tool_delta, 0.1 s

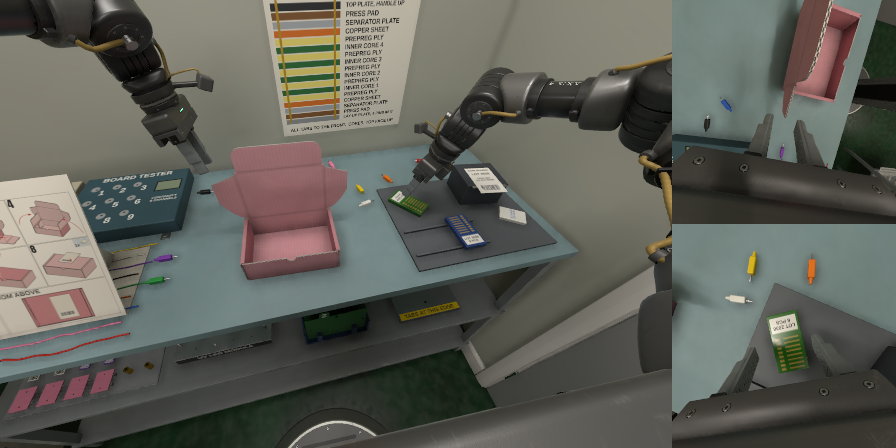R 222 453 572, -26 94 22, 65 0 76, 74. L -281 306 460, 22 98 -2, 18 -6 -98, 30. Base. Head -10 47. Camera 539, 0 73 68, 100 0 0

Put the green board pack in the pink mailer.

R495500514500500499500 L500500500 B500500500
